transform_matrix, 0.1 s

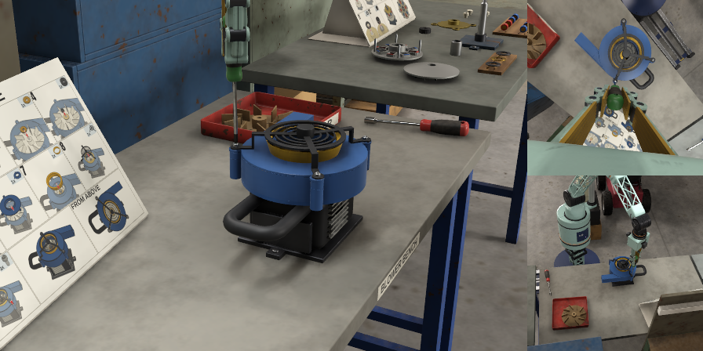R 830 -50 313, 0 0 -100, -14 99 0, 30. Base. Camera 817 1106 603, -3 -92 -40, -100 3 0
matrix: -0.990 -0.144 0.003 0.830 -0.144 0.990 0.001 -0.050 -0.003 0.001 -1.000 0.313; gripper: 0.030
base: 0.000 0.000 0.000

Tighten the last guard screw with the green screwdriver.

matrix: -0.960 -0.280 0.003 0.830 -0.280 0.960 0.002 -0.050 -0.003 0.001 -1.000 0.318; gripper: 0.000
